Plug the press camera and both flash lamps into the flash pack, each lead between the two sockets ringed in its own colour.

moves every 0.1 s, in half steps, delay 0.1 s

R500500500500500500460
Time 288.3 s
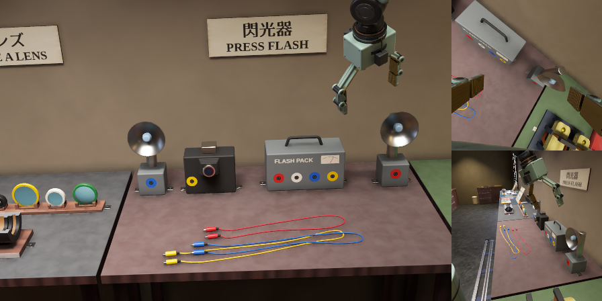C525 R599656664512591540587471540176e630497556

R498502499500500500460
R491504498500498500460
R475512492499494498460
R455520485499488498460
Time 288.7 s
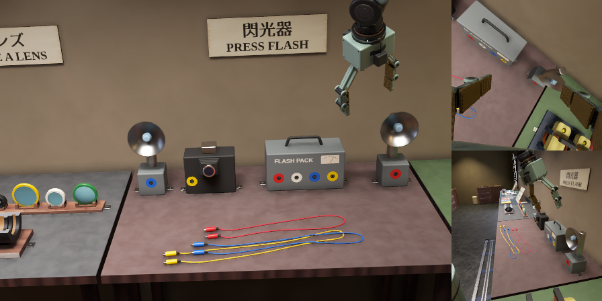C525 R597657664512591540586471542138e629498557

R432530479501478498460
R417538475504468499460
R405546471502462501460
R403550470503460503460
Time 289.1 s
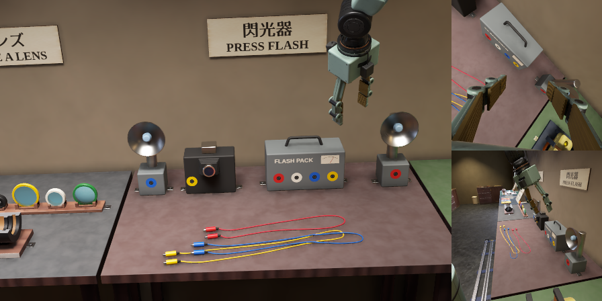C525 R578666658504590544573467560073e621500559

R404550468502460506460
R404552466498460509461
R402554468497460511500
R402556468495460512500
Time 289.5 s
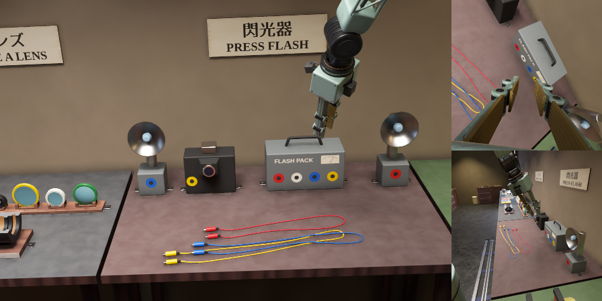C525 R560675652491589544557469576027e612503563

R402556466493460512500
R402556466491460513500
R411552470489466511500
R423546475489470511500
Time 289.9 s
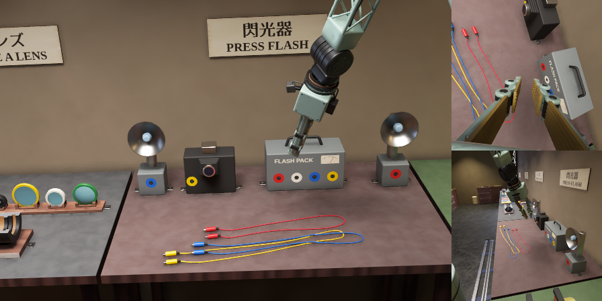C525 R540687645476591535537476590026e602509570

R428542478489472511500
R422544477486470510500
R412552472484466510500
R407560469484464508500
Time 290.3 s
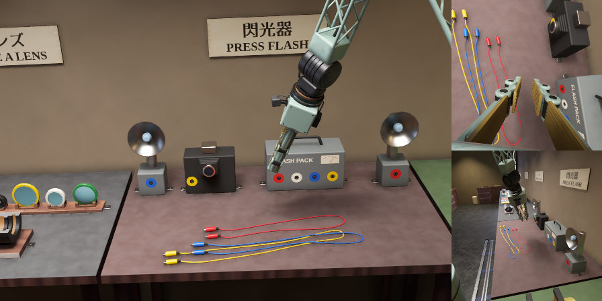C525 R521699638464592518514486598026e592517579

R404560472484464508500
R406560473484464508500
R411562476483466507500
R422558479487472506500
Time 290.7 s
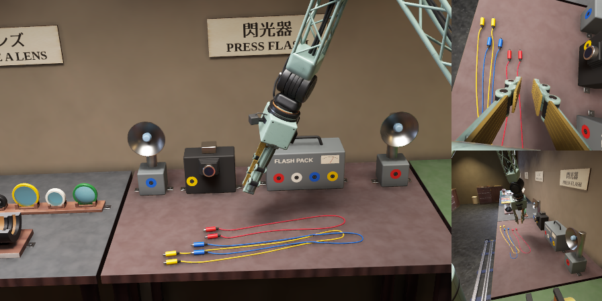C525 R504711632460592501493496600026e578531590

R436550484491482505500
R458534490495490505500
R479520497
R492506500501498504500
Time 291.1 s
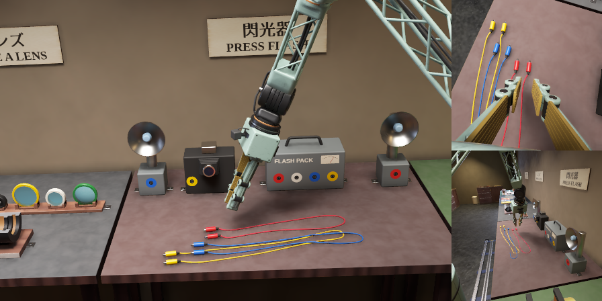C525 R495720630460591493484500599026e570540595

hold
hold
hold
R494504502
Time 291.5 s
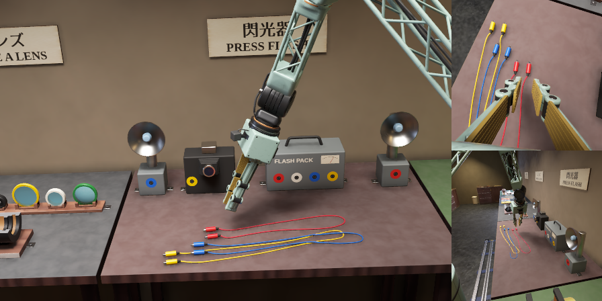C525 R494720630459591493483500599026e570540595

R487512499
R470528498
R457542495
R451552494
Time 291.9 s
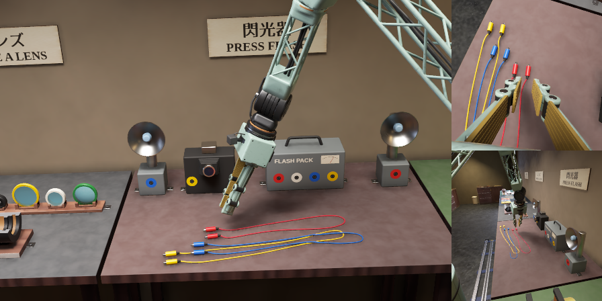C525 R487727629459591493483500599026e565545596

R457554495
R470544498
R484536500
R494524500
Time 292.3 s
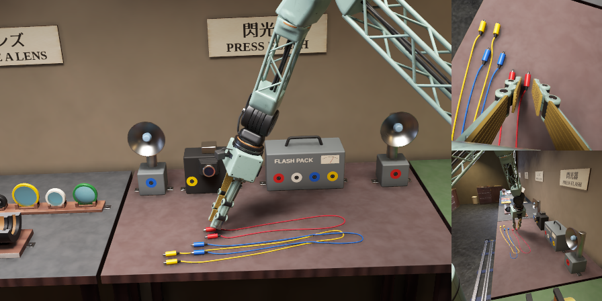C525 R482736628459591493483500599026e557553598

R494516502
R496508501
hold
R500502500
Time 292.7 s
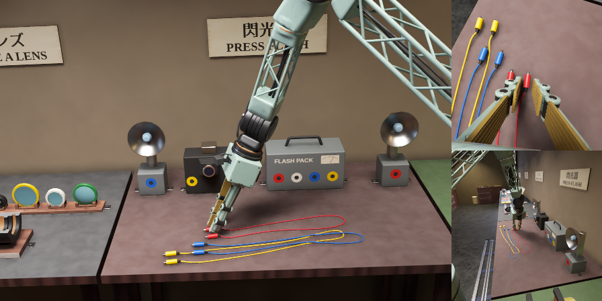C525 R482738628459591493483500599026e556555599

hold
hold
R500506500
R500510500
hold
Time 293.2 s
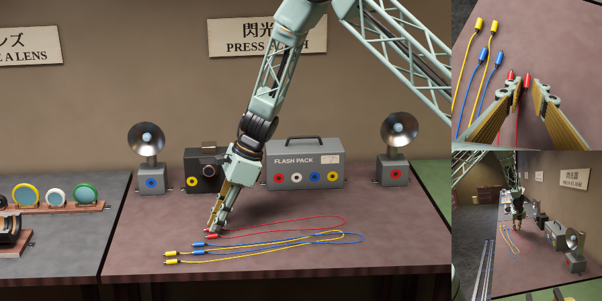C525 R482738628459591493483500599026e556555599

hold
R500506500500500500490
R500504500500500500490
R500502500500500500490
R500502500500500500491
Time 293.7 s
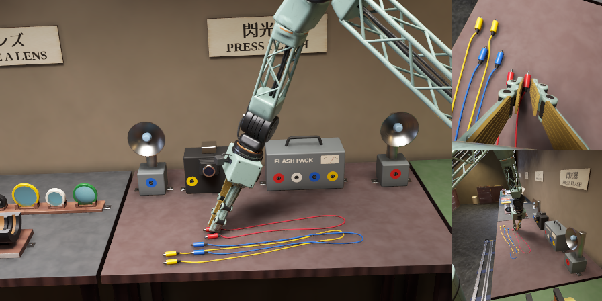C525 R482738628459591493483500599016e556555599

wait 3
R500500500500500500495
hold
hold
R498496501
R500488500
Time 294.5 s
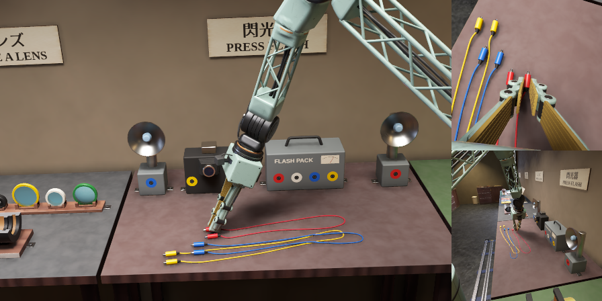C525 R482738628459591493483500599014e556555599

R506472500
R519458501500502500500
R551448503498510501500
R582448505494518502500
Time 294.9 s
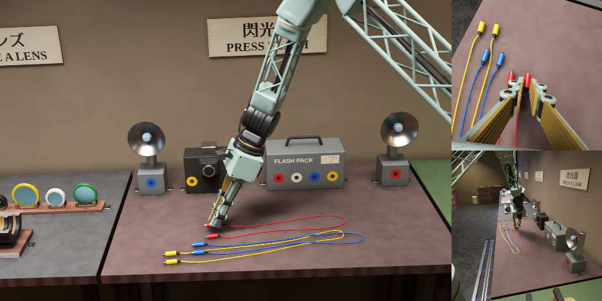C525 R486730629458591495487500599014e562548597

R602456508488526503500
R608470510486532502500
R613480511485534500500
R614484509485534500500
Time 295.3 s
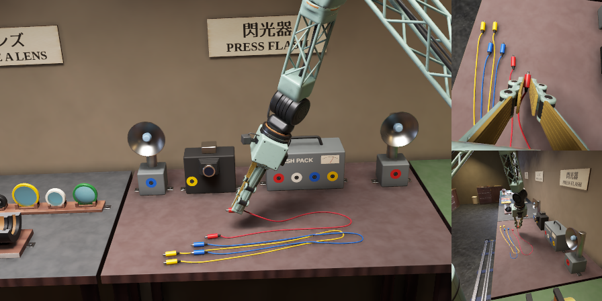C525 R506722631454589497506506600014e578538599

R614488509487536499500
R615492511487538499500
R613494513489538499500
R613498513489538497500
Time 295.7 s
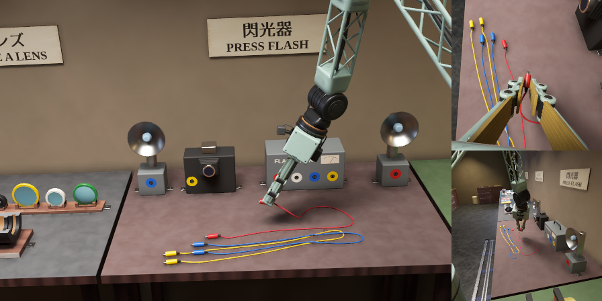C525 R533719634452588503536516592014e593532603

R611500514491538496500
R612498516491538496500
R612500516493538496500
R610502518495540495500
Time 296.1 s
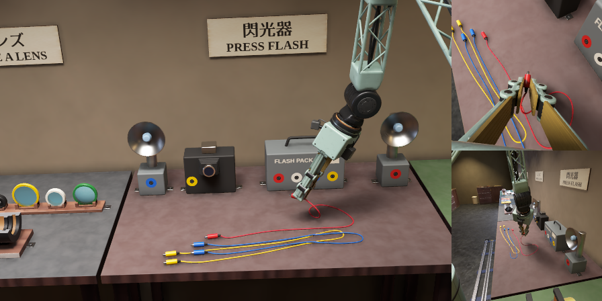C525 R554718637454588509557521580014e606528607

R611502520497540497500
R611502522497540495500
R610504525497540495500
R610506525497540495500
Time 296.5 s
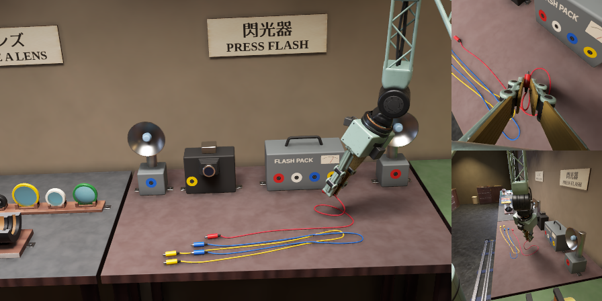C525 R577718642458589519577523559014e620526610

R611508528498540492500
R612508532500542492500
R611510535502542491500
R611512537504540491500
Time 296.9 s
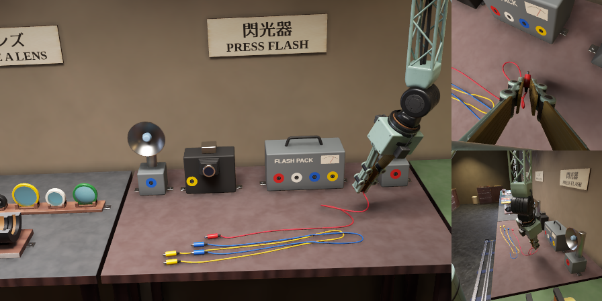C525 R603720649468590530592522531014e632527614

R609514543503540489500
R605516551503538489500
R595520560504534491500
R580524568506528492500
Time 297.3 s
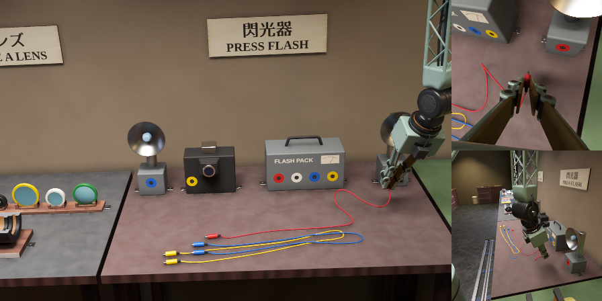C525 R623723657479590537598519510014e643529619

R552522563507518494500
R524516552
R507508533
R499504521
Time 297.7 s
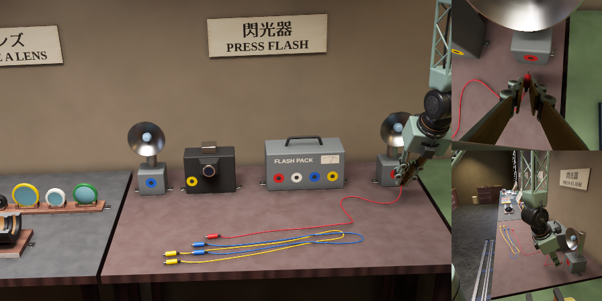C525 R632727669485590541599516500014e646534624

R498500509
hold
hold
hold
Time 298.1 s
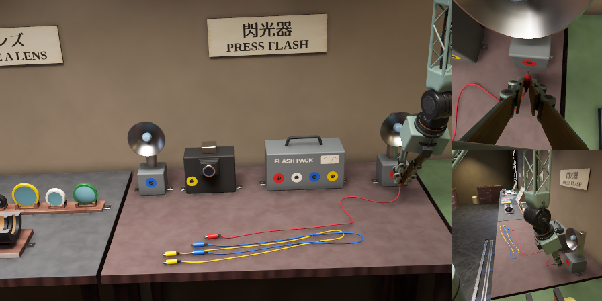C525 R632727670486590542599516500014e645534624

R500500506500500500490
R499500513
R500500516
R501498518
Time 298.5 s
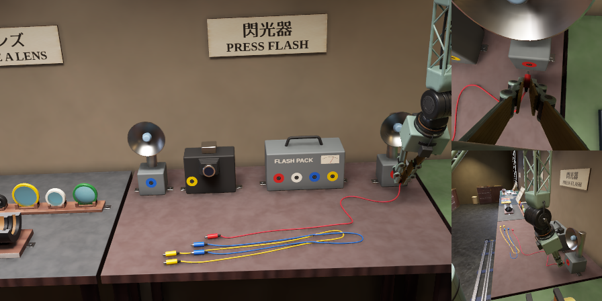C525 R632727672486590542599516500014e645534624

R500498516502502499500
R499500513
R501500512
R501500512
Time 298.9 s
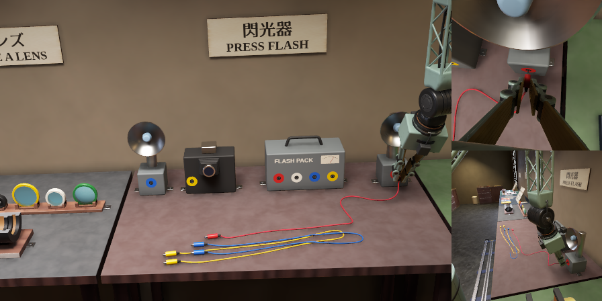C525 R632727676486590542599515499014e645534625

R499500513
R500498515
R500498516
R500500516504500501500
